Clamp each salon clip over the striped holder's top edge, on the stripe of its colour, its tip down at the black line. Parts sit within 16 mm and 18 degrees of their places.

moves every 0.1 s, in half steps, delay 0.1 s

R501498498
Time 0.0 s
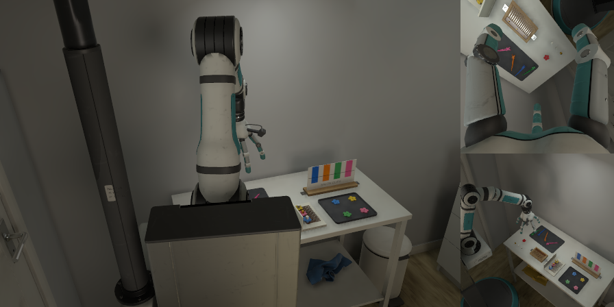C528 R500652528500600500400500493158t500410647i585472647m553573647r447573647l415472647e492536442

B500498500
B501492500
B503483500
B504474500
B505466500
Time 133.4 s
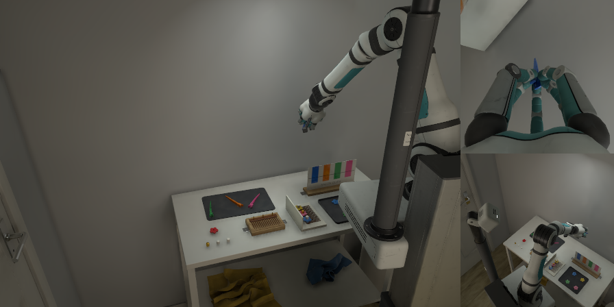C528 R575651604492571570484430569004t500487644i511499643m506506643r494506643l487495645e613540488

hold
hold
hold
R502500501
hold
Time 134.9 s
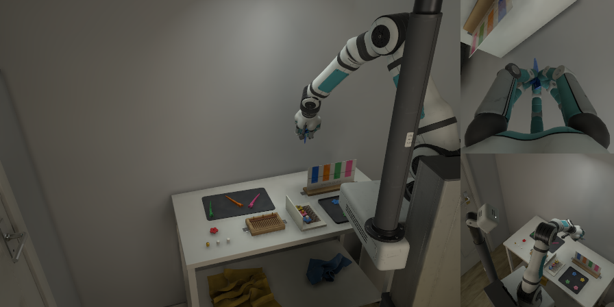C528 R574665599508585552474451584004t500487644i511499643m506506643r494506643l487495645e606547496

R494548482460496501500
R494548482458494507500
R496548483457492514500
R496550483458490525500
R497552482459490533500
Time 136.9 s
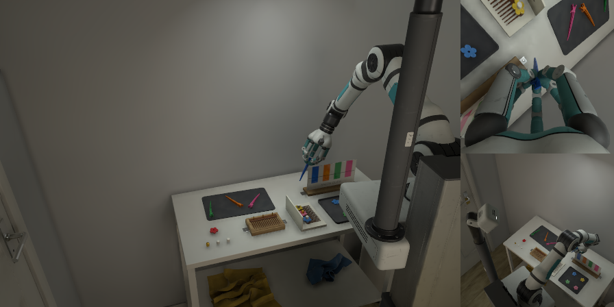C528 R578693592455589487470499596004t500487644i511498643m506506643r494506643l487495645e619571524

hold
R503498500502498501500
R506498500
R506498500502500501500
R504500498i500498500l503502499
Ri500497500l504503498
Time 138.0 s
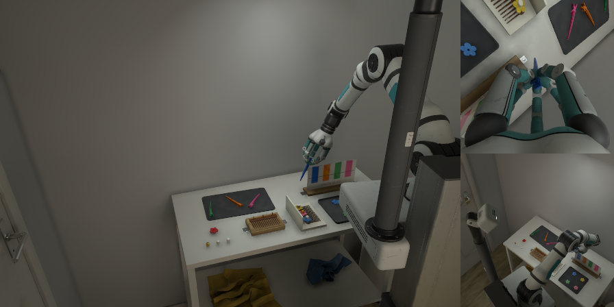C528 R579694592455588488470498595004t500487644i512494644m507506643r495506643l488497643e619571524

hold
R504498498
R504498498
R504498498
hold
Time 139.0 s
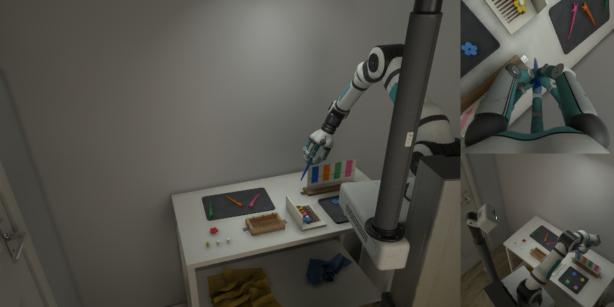C528 R579694592455588488470498595004t500487644i511494644m507506643r495506642l488498643e619571524

hold
R504498498i499503499l500497501
Ri499505499l500496502
Ri499507499l501495503
Ri498507498l502495502
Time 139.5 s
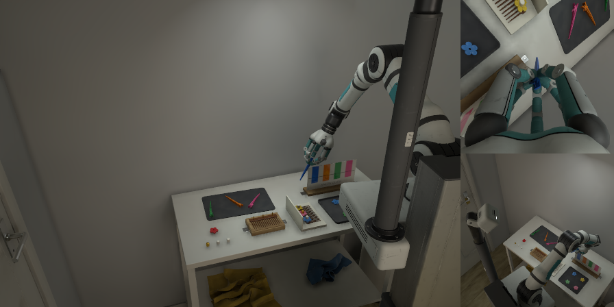C528 R580694592455588488470498595004t500487644i512497644m507506643r495506643l487495645e620571524

Ri497504498l502498500
Ri496500498l501501498
hold
Ri499495500l501503498
Ri499493500
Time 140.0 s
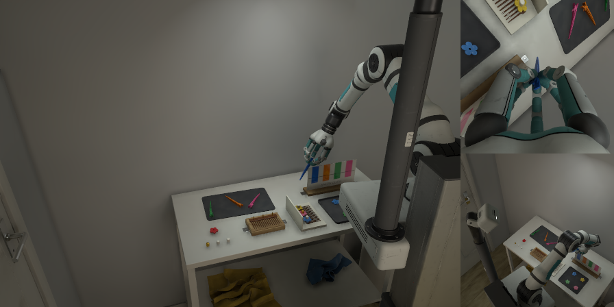C528 R580694592455588488470498595004t500487644i511499643m506506643r494506643l487494645e620571524

Ri498491500
Ri497492499l502502498
Ri497497498l503502497
R503498500i499502499l504502497
hold
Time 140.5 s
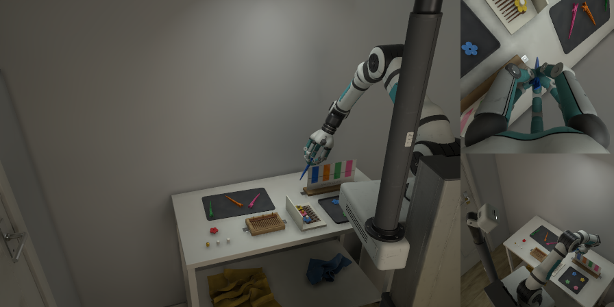C528 R580694592455588488470498595004t500487644i512491644m507506643r495506642l487496644e620571524

hold
hold
R504498498
hold
R506498500
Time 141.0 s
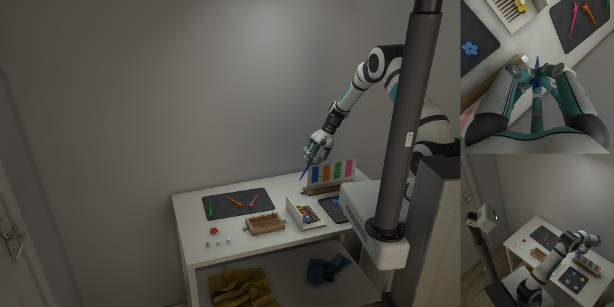C528 R580694592455588488470498595004t500487644i512493644m507506643r495506643l488497644e620571524

hold
R503498500
hold
hold
R504496498
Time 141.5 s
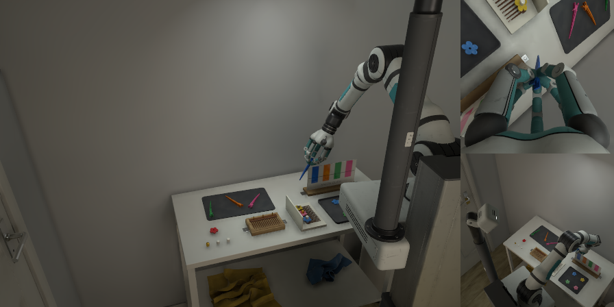C528 R580694593455588488470498595004t500487644i512493644m507506643r495506643l488497644e620571524

hold
R504494498
R506492500
hold
R506494500
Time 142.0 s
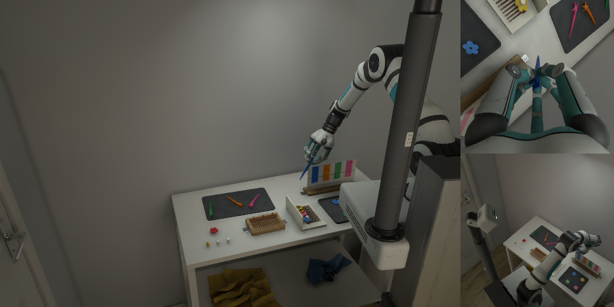C528 R581694593455588488470498595004t500487644i512493644m507506643r495506643l488497644e620571524

hold
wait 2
R503498497
hold
R501500496
R500502497
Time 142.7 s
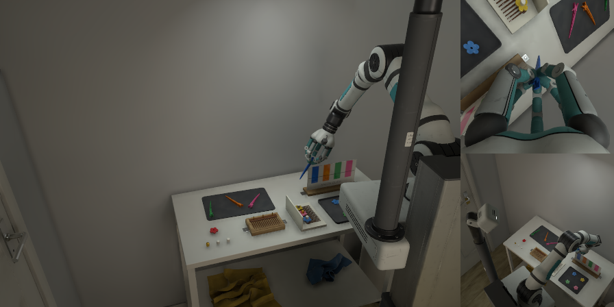C528 R581693593455588488470498595004t500487644i512493644m507506643r495507643l488497644e620571524

R500502497i499503500l501499501
R501504496l501498501
R501504496
R500504497l502498500
Rl503499499
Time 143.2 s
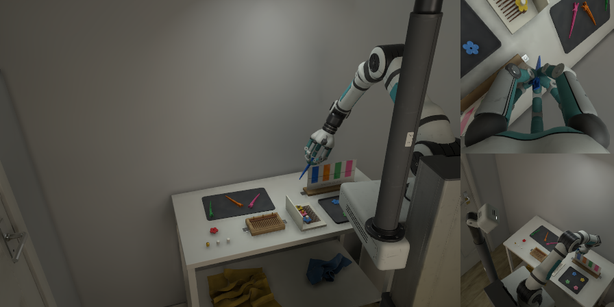C528 R581694592455588488470498595004t500487644i513494645m507506643r495506643l487495645e620571524

R501502496l504500498
hold
Rl500501499
R503500497l500502498
R504498498l500503497
R506494500l501503497
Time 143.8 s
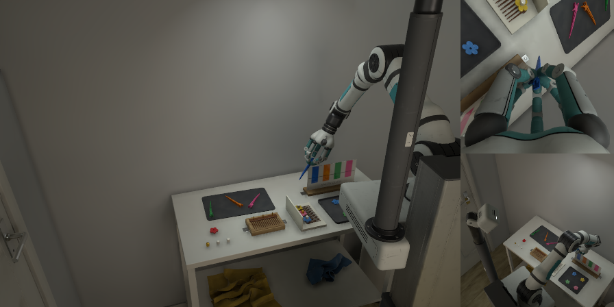C528 R580694592455588488470498595004t500487644i513494645m507506643r495507643l487496644e620571524

R507490501l502502498
R508488499l503501500
R508488499
R508488499
R508488499
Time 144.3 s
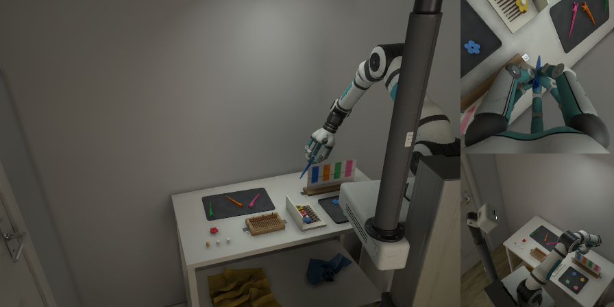C528 R582692593455588488470498595004t500487644i513494645m507506643r495507643l487498644e621570524

R508488499
hold
hold
hold
R504498498
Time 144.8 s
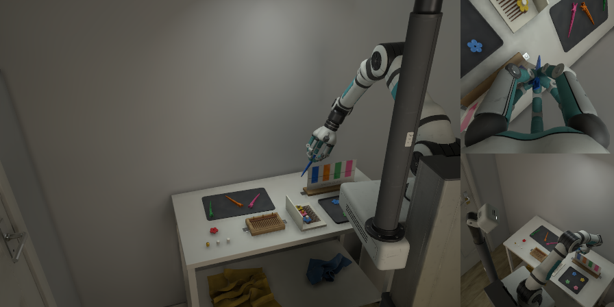C528 R583691593455588488470498595004t500487644i513494645m507506643r495507643l488498644e621569523

R504500498
hold
R501502498
R500502497
R500502497
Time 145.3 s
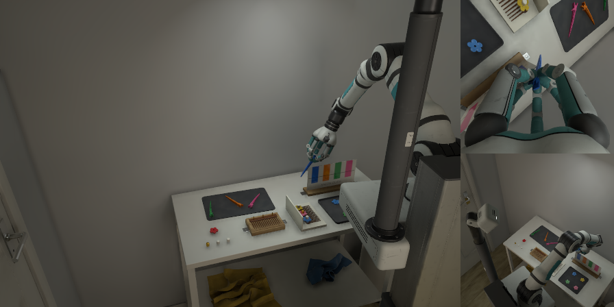C528 R583691593455588488470498595004t500487644i513495645m507506643r495507643l488498644e621570524

R500502497
R500504497
hold
hold
R500500497
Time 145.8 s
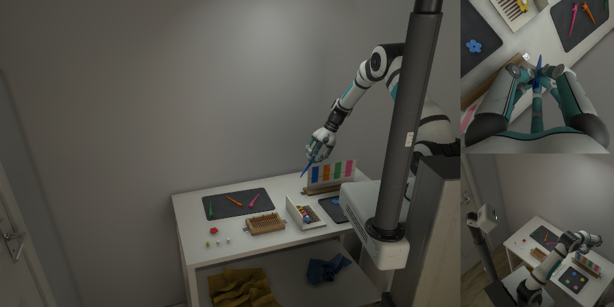C528 R582692593455588488470498595004t500487644i513495645m507506643r495507643l488498644e621570524

hold
hold
R501498498
R500496497
R497500497
R493508496
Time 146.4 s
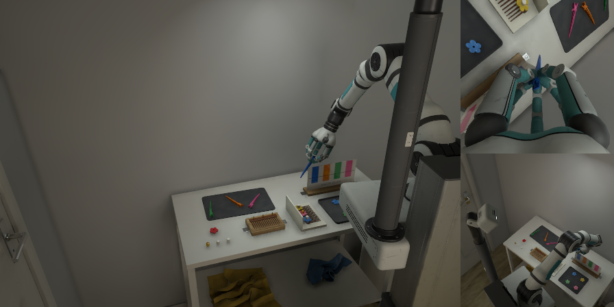C528 R582692593455588488470498595004t500487644i513495645m507506643r495506643l488498644e620570524

R490512497
R491512498
R494510498
R497508497i498501499l501496500
R501504498l501495501
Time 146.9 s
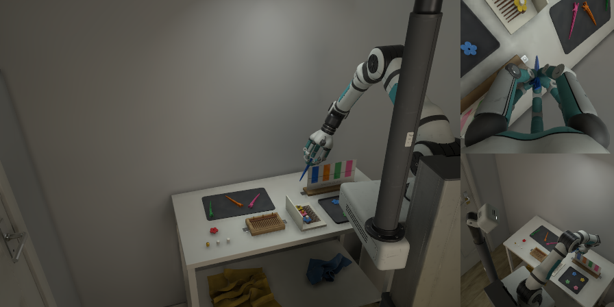C528 R579695592455588487470498595004t500487644i513495645m507506643r495506643l488498644e619572525

R504502498l502493500
Ri497501498
Ri496502497l502500499
R503500500i495502496l501502500
hold
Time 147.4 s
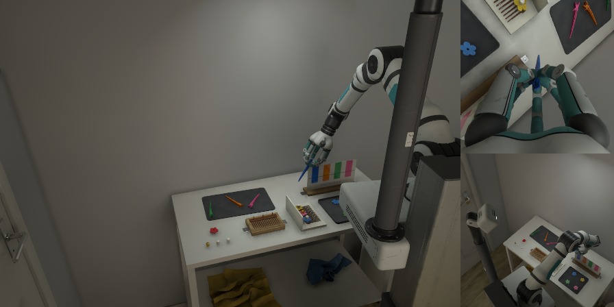C528 R579696592455588488470498595004t500487644i512496644m507506643r495506643l488494645e619572525

R504498498
R506494500
R508490499
R510486501
R512486502
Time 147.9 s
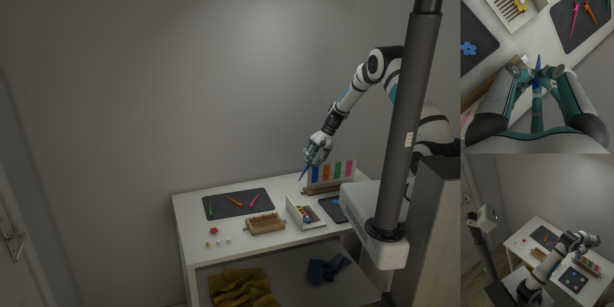C528 R580695592455588487470498595004t500487644i511497643m506506643r495507643l487495645e620571525

R512486502
R510486501i499499501l501502498
R510486501
R510486501l502503497
R510486501i497499500
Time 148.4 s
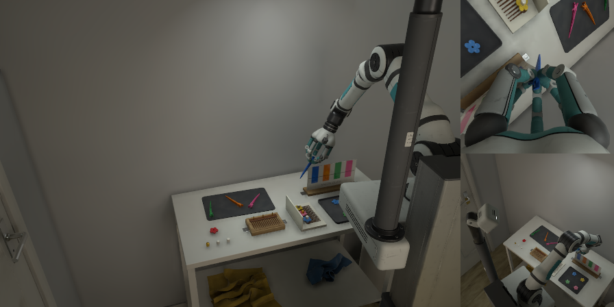C528 R582692593455588488470498595004t500487644i512496644m507506643r495507643l487496644e621570524

R508488499i496500499l503502498
R506492500i496500498l504501498
R504496498
hold
hold
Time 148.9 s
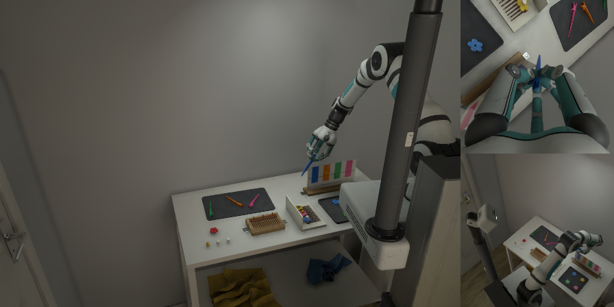C528 R583690593455588488470498595004t500487644i511496644m507506643r495507643l487497643e621569523

R500498497
R495498496
R488500495
R487502494
hold
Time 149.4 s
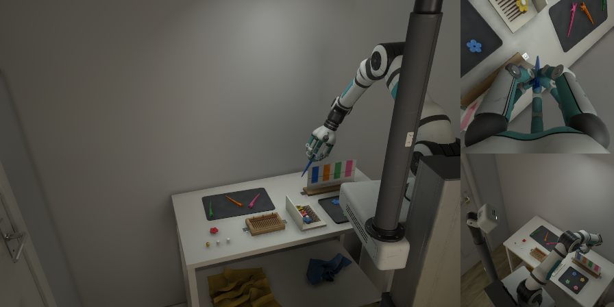C528 R581691593455588488470498595004t500487644i511496644m507506643r495507643l488497643e620569523

R500498497
hold
hold
Rt500501500i495502498m497499499r502499500l503500499
Rt500507496i486505491m491491492r507491493l513503493
Rt500514491i479508484m486484485r512484486l520506486
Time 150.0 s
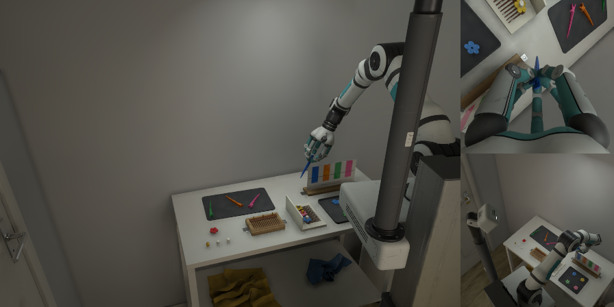C528 R580691593455588488470498595005t500486645i511496644m507506644r494507643l488497644e620569523

Ri479507485
Ri480507485l518505487
Ri481506486m487485486
hold
hold
R498504499500502497500
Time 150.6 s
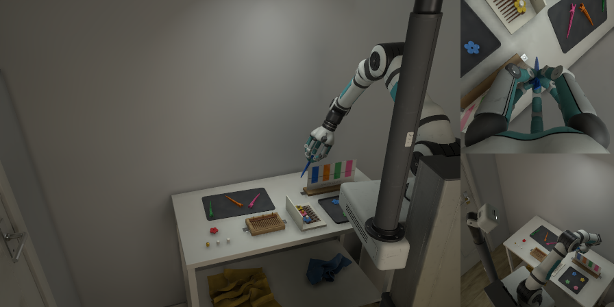C528 R580691593455588488470498595003t500487644i510496644m506506643r495506643l489498643e620569523

R495510496500504494500
R494512495500504494500
R493512496498502496500
R494512498498502496500
R495510496500504494500
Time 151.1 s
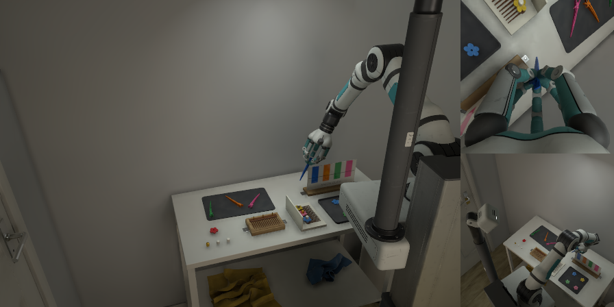C528 R578695593459590488472500596003t500487644i510496644m506506643r495506643l489498643e618571524

R498506496
Rl518503487
hold
hold
hold
R504498498
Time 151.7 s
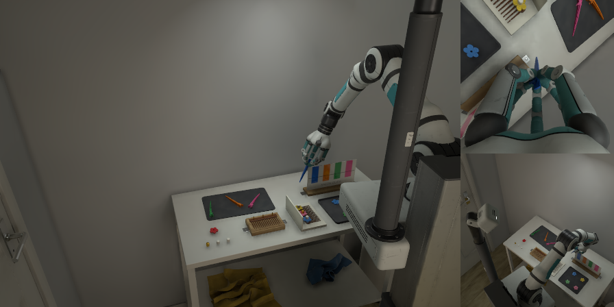C528 R578696592460591488474501596003t500487644i510496644m506506643r495506643l489497643e617571524

R504500498
R504500498t500515490i481505486l518504488
R504498498
R504496498
R504496498
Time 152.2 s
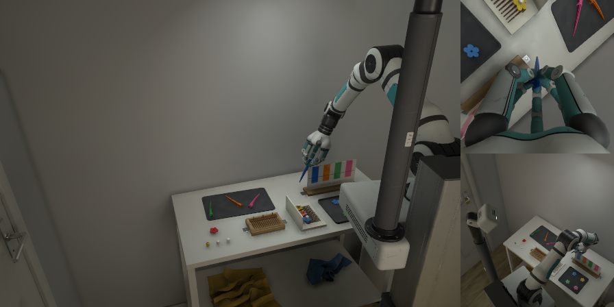C528 R578696592460591488474501596003t500487644i510496644m506506643r495506643l489497643e617571524

R504496498
R504496498
R504494498
hold
R504496498
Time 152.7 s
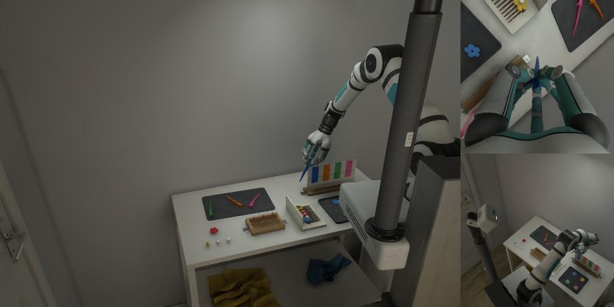C528 R579695592460591488474501596003t500487644i510496644m506506643r495506643l489497643e617571524

R504496498
R504496498
R504496498i481505487m488486487l518503488
R504496498
R504496498
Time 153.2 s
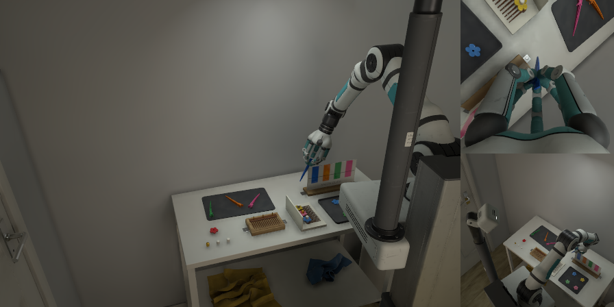C528 R579695592460591488474501596003t500487644i510496644m506506643r495506643l489497643e618571524

hold
Rt500518487i478506483m486483484r514483483l521504485
Rt500520485i475507480m484481481r515480480l524505482
R501494498t500522483i472508477m482479477r517478477l527506479
R491484495
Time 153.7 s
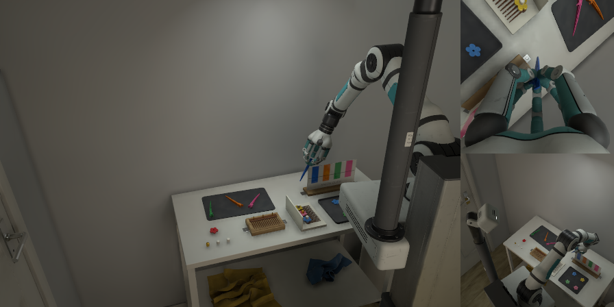C528 R579695592460591488474501596003t500487644i510496644m506505643r495506642l489498643e618570524

R481468492
R481444492
R490428494
R494432495
R497448497
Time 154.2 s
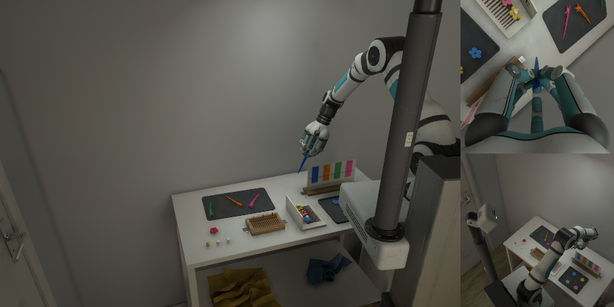C528 R575680591460591489474501597003t500487644i510496644m506505643r495506642l489498643e617563518

R498472499
hold
hold
hold
B499500500
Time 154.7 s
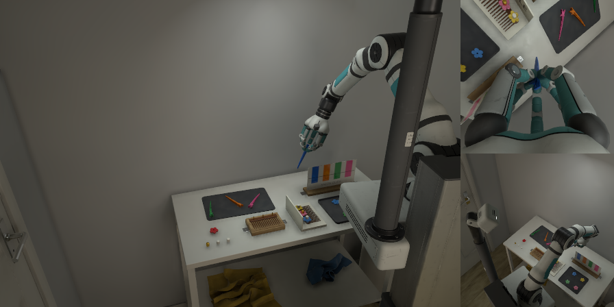C528 R574677591460591488474501596003t500487644i510496644m506505643r495506642l489498643e617561516

B490499500
B475498500
B461496499
Ri473507478m483479479r517478477l526504480 B454496499
B455496499
